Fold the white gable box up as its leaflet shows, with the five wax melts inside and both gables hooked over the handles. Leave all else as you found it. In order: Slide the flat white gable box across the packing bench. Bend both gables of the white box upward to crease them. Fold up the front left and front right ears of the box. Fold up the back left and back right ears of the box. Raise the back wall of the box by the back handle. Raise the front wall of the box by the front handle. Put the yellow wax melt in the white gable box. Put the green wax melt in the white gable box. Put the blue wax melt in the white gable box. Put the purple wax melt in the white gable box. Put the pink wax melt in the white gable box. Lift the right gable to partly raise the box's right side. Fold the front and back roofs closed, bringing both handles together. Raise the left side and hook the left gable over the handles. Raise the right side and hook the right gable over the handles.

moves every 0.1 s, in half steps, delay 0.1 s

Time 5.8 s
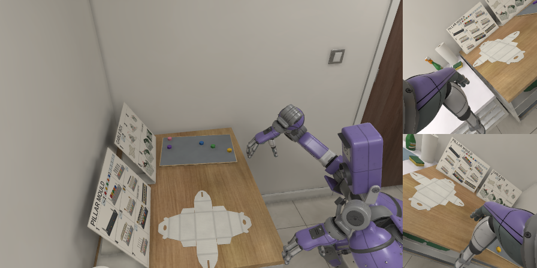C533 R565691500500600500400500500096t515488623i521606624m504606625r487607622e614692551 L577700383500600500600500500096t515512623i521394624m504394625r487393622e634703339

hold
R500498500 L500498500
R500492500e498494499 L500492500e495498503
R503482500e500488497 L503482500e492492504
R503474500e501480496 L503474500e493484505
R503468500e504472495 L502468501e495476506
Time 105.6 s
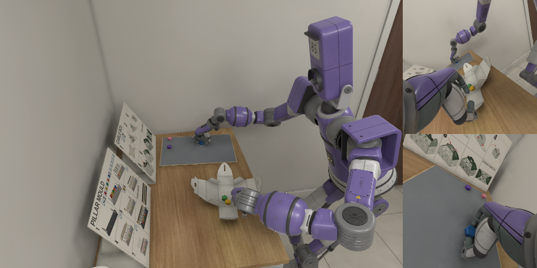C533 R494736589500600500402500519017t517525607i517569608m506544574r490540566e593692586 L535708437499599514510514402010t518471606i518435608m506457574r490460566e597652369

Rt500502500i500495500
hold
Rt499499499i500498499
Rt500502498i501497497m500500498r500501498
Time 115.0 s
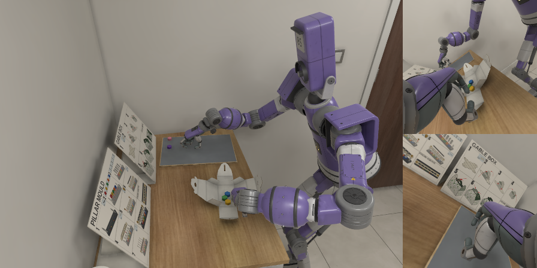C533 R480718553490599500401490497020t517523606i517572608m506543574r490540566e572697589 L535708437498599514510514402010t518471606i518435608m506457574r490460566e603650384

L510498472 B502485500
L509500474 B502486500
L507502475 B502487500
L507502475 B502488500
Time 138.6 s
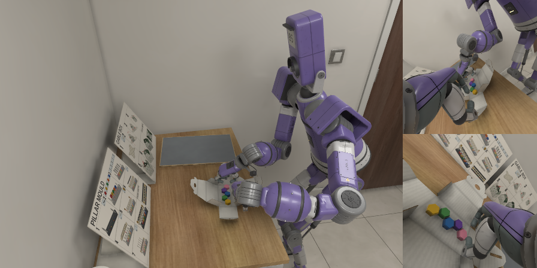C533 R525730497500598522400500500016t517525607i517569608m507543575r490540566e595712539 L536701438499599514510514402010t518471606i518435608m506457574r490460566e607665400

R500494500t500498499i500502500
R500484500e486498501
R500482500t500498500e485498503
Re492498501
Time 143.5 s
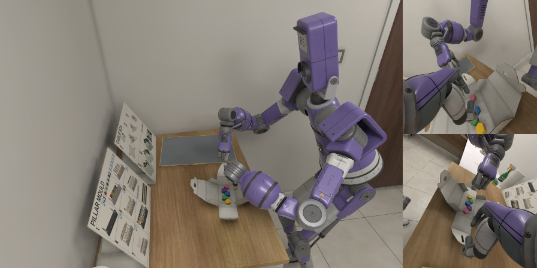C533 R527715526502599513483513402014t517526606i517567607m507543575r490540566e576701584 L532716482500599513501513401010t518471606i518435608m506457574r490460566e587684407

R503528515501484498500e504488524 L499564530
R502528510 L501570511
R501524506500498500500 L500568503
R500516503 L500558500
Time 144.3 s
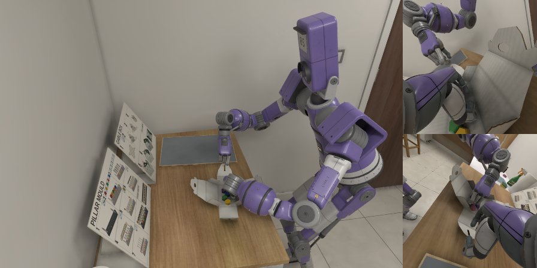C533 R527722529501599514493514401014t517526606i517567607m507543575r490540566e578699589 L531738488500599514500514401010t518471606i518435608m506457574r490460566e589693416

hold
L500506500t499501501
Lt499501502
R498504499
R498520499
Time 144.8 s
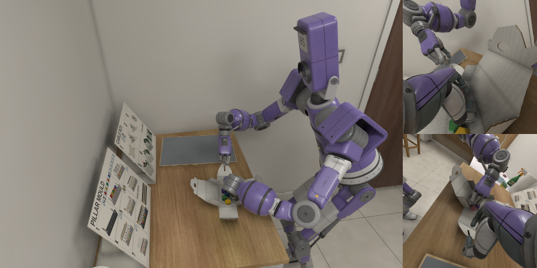C533 R527722529501599514493514401014t517526606i517567607m507543575r490540566e578699589 L531738488500599514500514401010t518470605i518435608m506457574r490460566e589693416

R498536499t500502500i500498500
R499536494t501504500i501496500 Lt499502502
R500526487t501504500i501496500
R499508479t500504500i500496500
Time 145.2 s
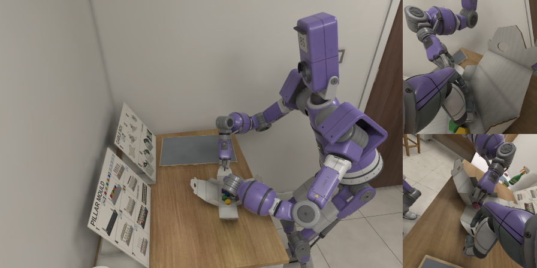C533 R527729527501599514493514401009t517529606i518564607m507543575r490540566e580700588 L531738488500599514500514401010t518470606i518435608m506457574r490460566e589693416

R499496473i500496500 Lt499502503
R500490469t500499500i500499500
R498490470t501502498i501496498m500500498r500500499 L500506500
R500494482t501507497i501493497m500500497r500500497 Lt498503503
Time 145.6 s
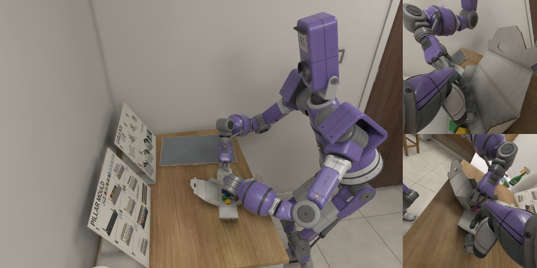C533 R527728522501599514493514401007t517531606i518561607m507543575r490540566e578701585 L531738488500599514500514401010t518470606i518435608m506457574r490460566e589693416

R498498493t501510496i502491496m500500497
Rt500508497i501493497m500500497r500500497
Rt500504499i500496500m500500497r500500497
Rt500505499i500497500m500500497
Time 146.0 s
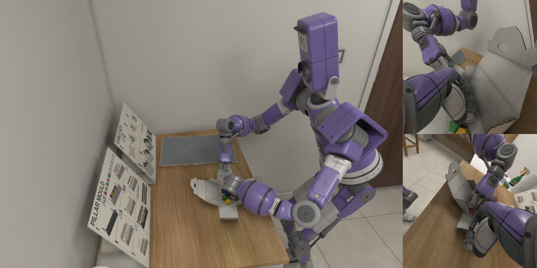C533 R527727520501599514493514401000t518537604i520553604m507544571r490540562e576701583 L531738488500599514500514401010t517471607i518435608m506457574r490460566e589693416

Rt501506498m500500497r500500497
Rt501508496i501494497m500500497
R498498499t501509496i501493497m500500497r500501497 Lt499504502
R499490494m500500497
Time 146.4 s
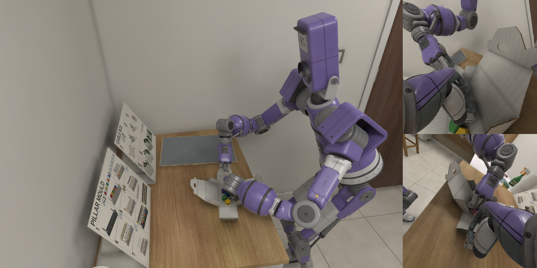C533 R527727520501599514493514401000t518538605i519553606m507544567r490541559e576701583 L531738488500599514500514401010t517471607i518435608m506457574r490460566e589693416

R499478489m500500497r500501498
R500468482m500500497r500501498
R499464473i502492496m500501498
R498466468
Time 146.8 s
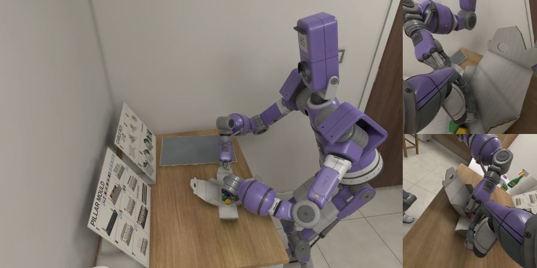C533 R527722517501599514493514401000t518539605i519553606m507544563r490542556e574700581 L531738488500599514500514401011t517471606i518435608m506457574r490460566e588693416

R499470466
R500474462t500508496i498492495r499501500
R500478462
R500482462
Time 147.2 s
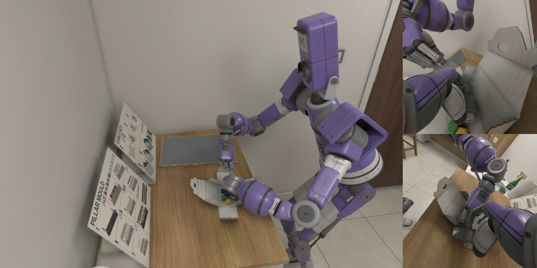C533 R527715509501599514493514401000t518539605i525552607m507545563r490543556e569699575 L531738488500599514500514401011t517471606i518435608m506457574r490460566e588693416

R501484464t501507497i496494496
Rt501502499i497498499
R499500502t501499500i500501500
R499502514t501498500i502502500
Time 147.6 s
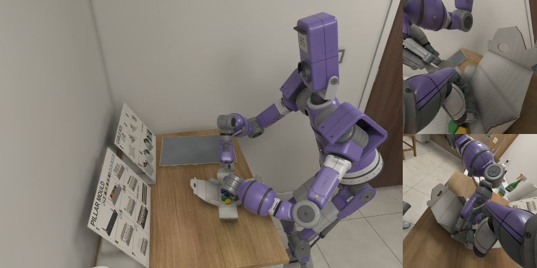C533 R527713504501599514493514401000t518539606i524552607m507545563r489543556e566698570 L531738488500599514500514401010t517471606i518435608m506457574r490460566e588693416

R499500517t500498500
R499500517t500497500i502502500
R498496519t500494502i500507501m500499503r501499503
R493482518500502500500t500489502i498512501m500499506r501498506e492488516 L501500498
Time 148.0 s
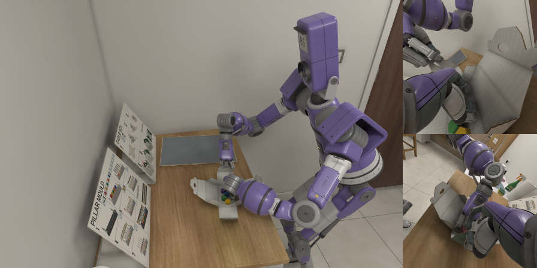C533 R527713508501599514493514401000t518536606i526554607m507545563r489543556e566698573 L531738488500599514500514401010t517471606i518435608m506457574r490460566e588693416

R487468516500508500500i495512500r501497507e481476520 L500490497t499507502i500497500
R482470509500518500500t499494500i494507500m499500506r500498506e484480513 L499478494t499514502i499491500
R479478504497528500500t499499499i494503500m499500506r500499504 L501466493t498516502i498486501
R474486500497534500500i497501500 L503460490t498514508i498484510
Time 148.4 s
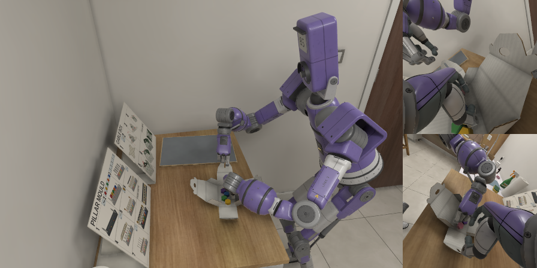C533 R524707510502599513483513402014t517526607i521567608m506544570r490540564e564695576 L531735487500599514500514401024t516481609i517429608m506457574r490460566e588693415

R473488499499538502500i498500500r500500502 L503454487t499511512i498483517
R474488497499538502500 L504450483t501513513i500486514e496476476
R476490498497538500500 L506450479t501516508i500484506
R476490498497538500500i499500500 L513454474501498498500t501516502i500488500
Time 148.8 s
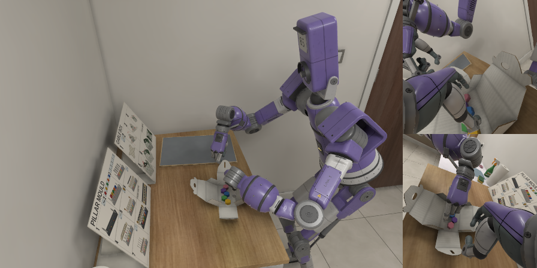C533 R519704510505599511457512410014t517527607i518567608m506544574r490540566e563694575 L532725484500599514500514401052t515499623i515407625m506457574r490460566e588689411

R473490499499538502500 L518462471503496500500t500510499i500490498
R474492494499538502500 L525470466503494500500
R475494490500536500500 L530476463504492501500
R473498486500538500500 L534480458506492499500i500499500
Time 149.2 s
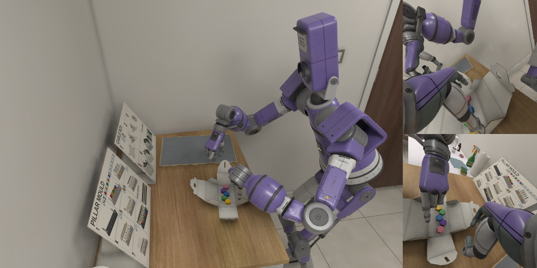C533 R513703509507599508434511426014t517527607i517567608m506544574r490540566e562695572 L537717477499599516504516401071t515511623i515395623m506457574r490460566e592685404

R473502483500538500500 L537484458506492499500
R474504481502538501500 L537484458506492499500
R472502480502538501500 L537482458506492499500
R472502480499538502500 L537482458504492501500
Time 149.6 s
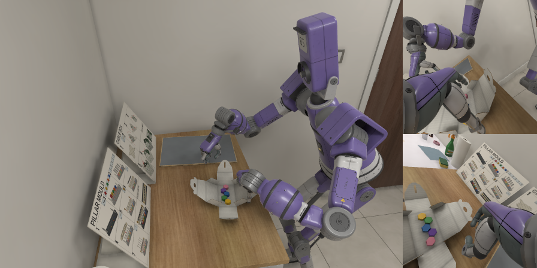C533 R507703505509599506415511448014t517527607i517567608m506544574r490540566e560694566 L544713468498598520510520402071t515512623i515394623m506457574r490460566e603681395

R471504482500538500500 L537482458504492501500
R472504480500538500500 L537482458506492499500
R474504479502538501500e481480479 L534484458506492499500
R474504481502538501500e475472490 L532486461506492499500
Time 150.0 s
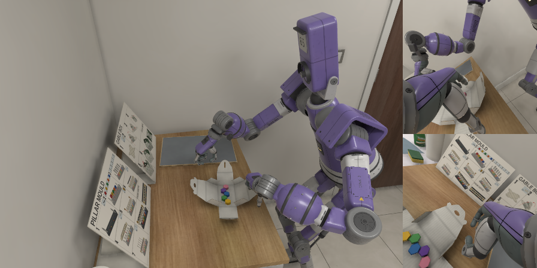C533 R501703501511599502404511474014t517527607i517567608m506544574r490540566e558693558 L552709459496597523516523404071t515512623i515394623m506457574r490460566e616674388

R474502484499534502500e476472488 L527486470503494500500
R480502486499526502500e483480486 L519490480503496500500
R485502490500518500500e488484490 L511496486
R494502495500510500500 L505498494501498498500
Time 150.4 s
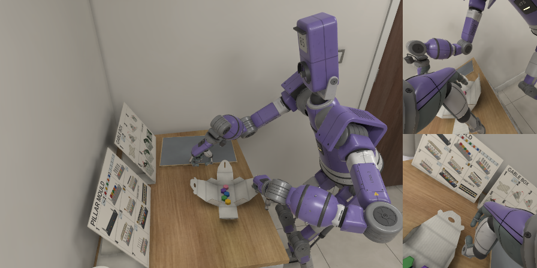C533 R496704497510599500401510497014t517527607i517567608m506544574r490540566e553688555 L557706453494597525520526405071t515512623i515394623m506457574r490460566e625664383

R498500499
R500500500 L500500500500500500500
hold
hold
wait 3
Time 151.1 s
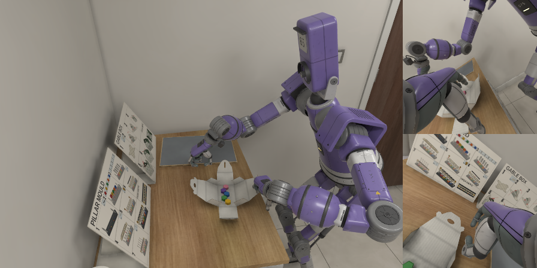C533 R496704497510599500401510500014t517527607i517567608m506544574r490540566e552687554 L558706453495597525520526406071t515512623i515394623m506457574r490460566e626663382

Rt500499501i500501502m500500501
Rt501493508i499509510m500500511r500499505
Rt502481517i500523517m499509532r499502526
Rt501471516i502531514m498538547r497529551
Rt499471508i504524506m498560538r497557549
Rt497479500i504511500m499552518r499558527
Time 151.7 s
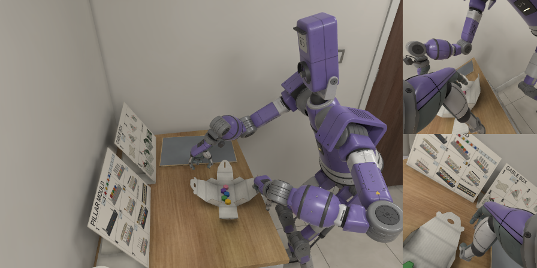C533 R496704497510599500401510500049t519509623i517591625m505553608r489542595e552687554 L558706453495597525520526406071t515512623i515394623m506457574r490460566e626663382

Rt497490498i503506498m500528502r500540504
Rm500509499r500519498
hold
hold
